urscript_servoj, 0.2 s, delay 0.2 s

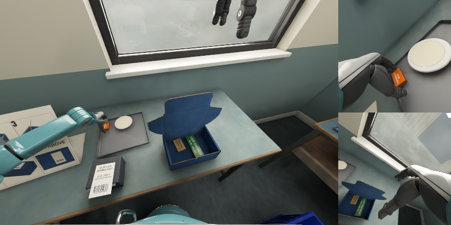R joints 143 31 -81 101 -79 102 -108, 397 -108 544, 0 0 -100, 100 0 0, 96, tips 15 -12 123, 21 106 124, 4 106 125. L joints 46 55 -56 88 34 -56 55, 553 388 30, 0 0 -100, -96 -28 0, 65, tips 15 -7 124, 21 -87 125, 5 -87 125. Torso joints 340. Base. Head 0 46. Camera 137 0 577, 69 0 -72, 0 -100 0
servoj([2.4884, 0.5410, -1.4204, 1.7584, -1.3783, 1.7752, -1.8930]) # right
rq_move(0) # right
set_thumb([0.015, -0.012, 0.123]) # right
set_index([0.021, 0.106, 0.124]) # right
set_middle([0.004, 0.106, 0.125]) # right
servoj([0.8041, 0.9551, -0.9688, 1.5383, 0.5868, -0.9787, 0.9616]) # left
rq_move(82) # left
set_thumb([0.015, -0.007, 0.124]) # left
set_index([0.021, -0.087, 0.125]) # left
set_middle([0.005, -0.087, 0.125]) # left
set_torso([0.340])
set_base([0.000, 0.000, 0.0000])
set_head([0.0000, 0.8039])

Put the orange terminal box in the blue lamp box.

servoj([2.4895, 0.5403, -1.4201, 1.7563, -1.3779, 1.7761, -1.8942]) # right
servoj([0.8392, 0.9472, -1.0035, 1.5039, 0.6033, -0.9611, 0.9557]) # left
rq_move(80) # left
set_middle([0.004, -0.087, 0.125]) # left
